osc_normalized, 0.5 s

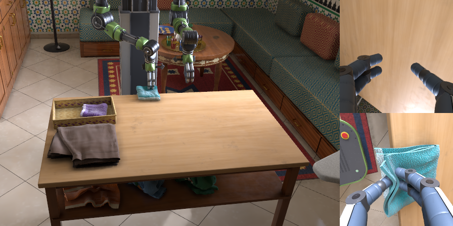R 295 21 41, 38 -1 -93, 93 -1 38, 2, tips 0 -12 147, 12 6 149, -12 8 148. L 429 212 142, 50 -1 -87, -87 1 -50, 47, tips 0 33 146, 12 -31 147, -12 -32 147. Base. Camera 2204 -292 1036, -83 19 -52, 19 98 5

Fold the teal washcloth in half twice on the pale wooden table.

[0.016, 0.004, 0.039, 0.002, -0.323, -0.003, 1.00, 0.000, 0.000, 0.000, 0.000, 0.000, 0.000, 0.000, 0.000, 0.000, 0.000, 0.000, 0.000, 0.000, 0.000, 0.000, 0.25, 0.000, 0.000, 0.000, 0.000, 0.000, 0.000, 0.000, 0.000, 0.000, 0.000, 0.000, 0.000]
